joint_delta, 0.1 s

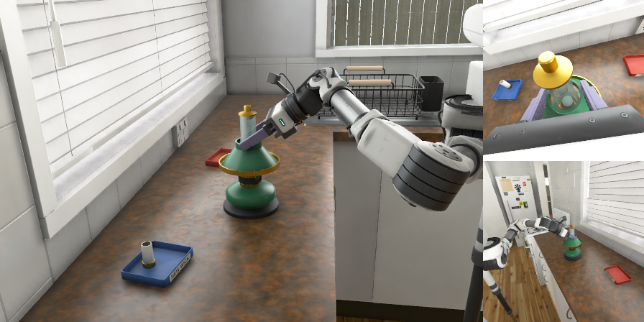R joints -68 98 67 134 119 79 110, 737 -2 174, 82 -1 -57, -1 -100 0, 63. Torso joints 581. Base. Camera 573 1006 513, 16 -92 -36, -99 -16 -4

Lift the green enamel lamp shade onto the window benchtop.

R501512480489478504508498 B500500500
